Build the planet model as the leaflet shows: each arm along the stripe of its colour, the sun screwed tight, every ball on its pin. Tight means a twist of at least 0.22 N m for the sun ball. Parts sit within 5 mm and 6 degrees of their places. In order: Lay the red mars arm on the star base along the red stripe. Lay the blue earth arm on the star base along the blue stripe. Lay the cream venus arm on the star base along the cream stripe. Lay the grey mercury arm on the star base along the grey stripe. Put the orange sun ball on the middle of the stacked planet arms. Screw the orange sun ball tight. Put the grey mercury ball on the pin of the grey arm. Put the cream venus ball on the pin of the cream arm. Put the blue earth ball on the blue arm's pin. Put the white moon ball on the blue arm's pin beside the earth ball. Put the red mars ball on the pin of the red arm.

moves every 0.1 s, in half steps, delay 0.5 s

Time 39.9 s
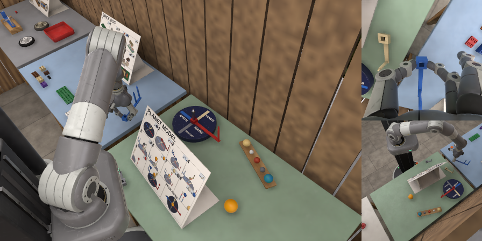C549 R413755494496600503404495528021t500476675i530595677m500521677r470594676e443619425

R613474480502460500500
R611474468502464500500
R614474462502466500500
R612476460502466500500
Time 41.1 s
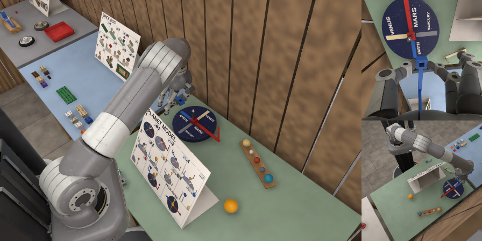C549 R486738491493600501419495441021t500476675i530595677m500521677r470594676e481621404

hold
hold
hold
hold
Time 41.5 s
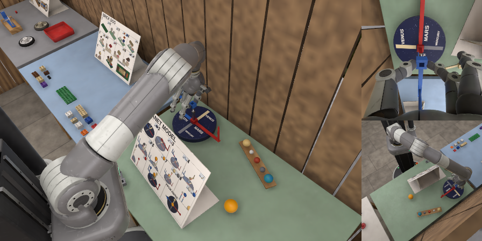C549 R494740488492600501425495434021t500476675i530595677m500521677r470594676e483624402

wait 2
R502506500498500500500
R504514500
R502518500
R500518500
R500520500
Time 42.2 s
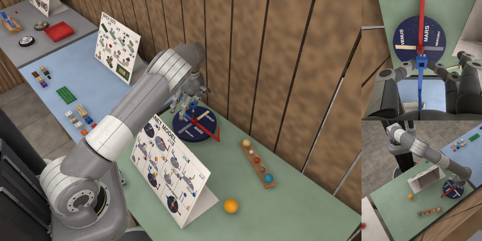C549 R494741488493600501425495434021t500476675i530595677m500521677r470594676e483624402

R500522500
R500524500
R500526500
R500536500
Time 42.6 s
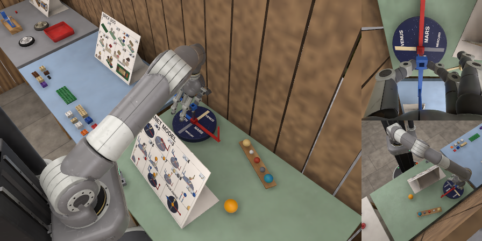C549 R494744488493600500425494434021t500476675i530595677m500521677r470594676e483626404

R500544500
R500546498
R502540498
R500530500
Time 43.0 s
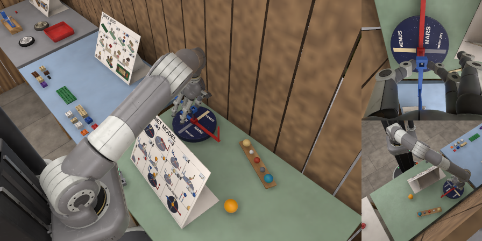C549 R494749488493600500425494434021t500476675i530595677m500521677r470594676e484630405

R500520500t500519493m500470486
hold
hold
hold
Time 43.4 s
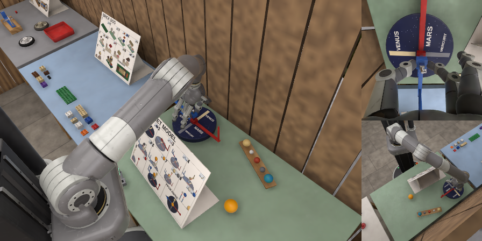C549 R494759488493600499425494434021t500476675i530594677m500521677r470594676e484636407

hold
Rt500514495m500477491
Rt500505499m500492498
R500498500t500499500m500501500
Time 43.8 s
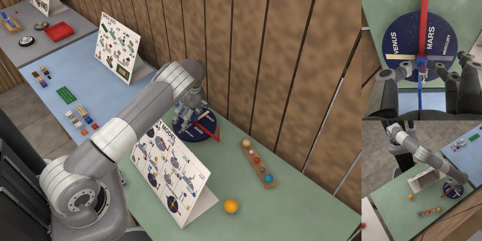C549 R494762488493600500425494434021t500476675i530595677m500521677r470594676e484638408

R500496500t500498500m500502500
Rt500497500m500503500
Rt500496499m500503499
R500500498t500494500i500515492m500506500r500513493
Ri500522487r500517491
Ri500523486r500522488
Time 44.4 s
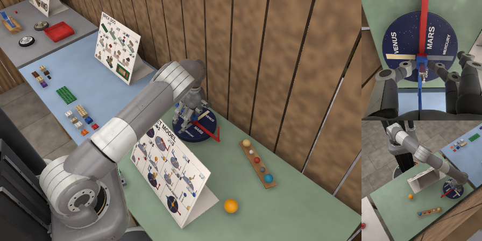C549 R494762488493600500425494434025t500475676i530594677m500523678r470594676e484638407

Ri500515489r500515491
R500492500t500498500i500510492m500502500r500512491
R500478500i500506495r500507494
R500460500i500504496r500509492
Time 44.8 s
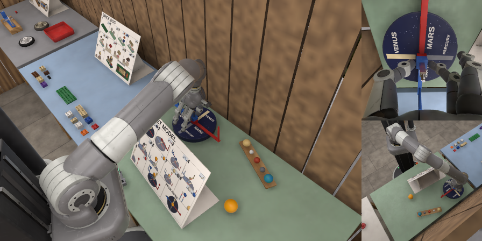C549 R494762488493600500425494434034t500470675i530601673m500527678r470600673e484638407

R500446500i500502498
R498438504500508500500r500504496
R492434512500520502500i500505496
R481434525502542502500r500502498
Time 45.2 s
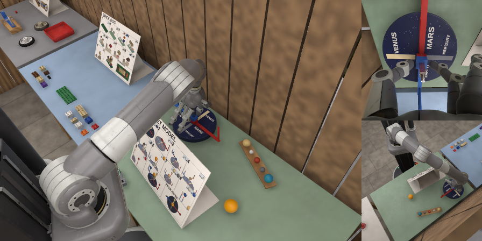C549 R494761488493600500425494434039t500468675i530621660m500530678r470617664e484636407

R468436541502566502500i500503497
R454448544504580502500r500503497e455456516
R438466538506584502500r500504496e431442525
R427486527506582500500e409438534
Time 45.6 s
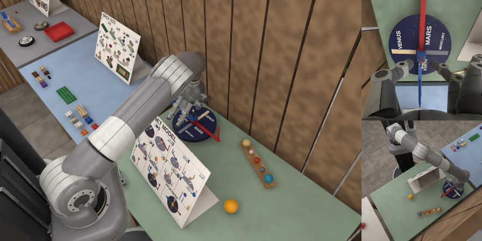C549 R494749489493600501422495438041t500467675i530621660m500531678r470623659e483627405

R421500517506576500500e399444536
R420510511506570498500r500503497e405456530
R416518505506568498500e411470527
R410526502504566498500e407482526
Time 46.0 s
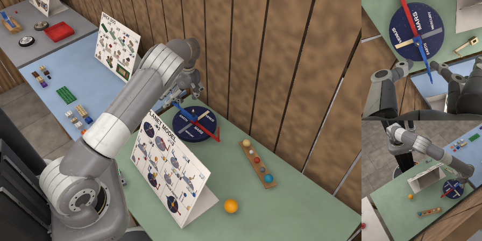C549 R485736497493599507401494485041t500467675i530625657m500531678r470622660e473617408

R406532498504566496500
R406534494504568496500r500503497
R408534486502570496500
R413536475502574494500
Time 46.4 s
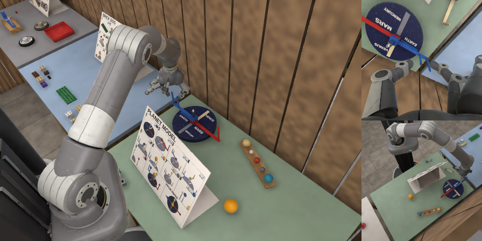C549 R468737501500599514409494541041t500467675i530625657m500531678r470621660e451607415

R419536465502576492500r500503497
R436534441500580492500
R457532418500582494500r500503497
R482528401500576494500r500503497
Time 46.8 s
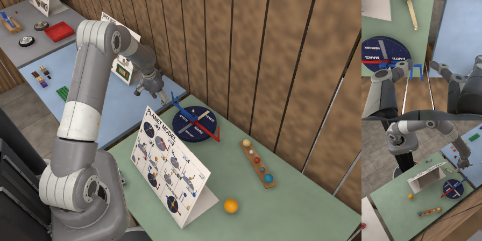C549 R448744500509598515442493581041t500467675i530625657m500531678r470620661e428607422

R498526396498568494500r500503497
R505528414498552496500
R504532442498534498500
R503530472498518500500
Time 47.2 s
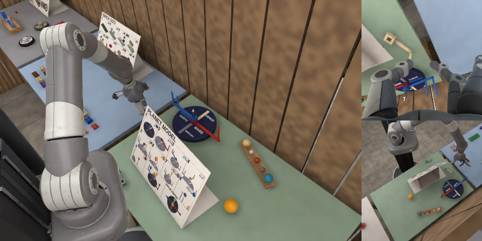C549 R432752490520598506499494600041t500467675i530625657m500531678r470618663e402609422

R500522490r500506495
R500512498
hold
Rr500505496
